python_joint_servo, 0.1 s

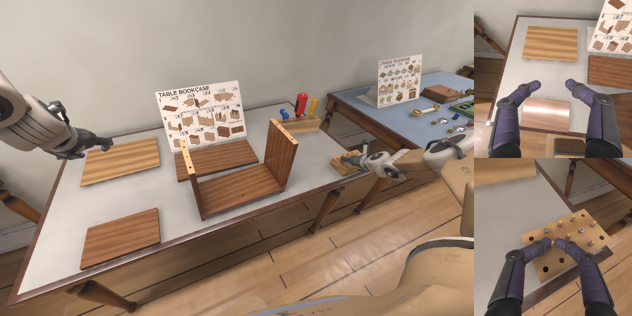R joints 60 64 -127 47 11 -7 -137, 439 -749 61, 65 -41 -64, -53 -85 0, 3, tips 0 -10 146, 0 9 146. L joints 107 15 -105 80 -68 -20 -112, 600 172 316, 64 5 -76, 8 -100 0, 40, tips 0 29 146, 0 -28 146. Torso joints 566. Base. Head -24 44. Camera 93 -36 659, 65 -29 -70, -41 -91 0
right.servo_j([1.048, 1.119, -2.220, 0.818, 0.200, -0.124, -2.388])
right.gripper.move(0.003)
right.move_thumb(0.000, -0.010, 0.146)
right.move_index(0.000, 0.009, 0.146)
left.servo_j([1.875, 0.262, -1.825, 1.390, -1.193, -0.345, -1.955])
left.gripper.move(0.040)
left.move_thumb(0.000, 0.029, 0.146)
left.move_index(0.000, -0.028, 0.146)
torso.move(0.566)
base.move(0.000, 0.000, 0.000)
head.move(-0.420, 0.767)

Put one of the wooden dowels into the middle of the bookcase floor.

right.servo_j([1.082, 1.145, -2.226, 0.863, 0.186, -0.135, -2.411])
right.gripper.move(0.000)
right.move_thumb(0.000, -0.004, 0.143)
right.move_index(0.000, 0.001, 0.143)
left.gripper.move(0.041)
left.move_index(0.000, -0.029, 0.146)
head.move(-0.419, 0.767)
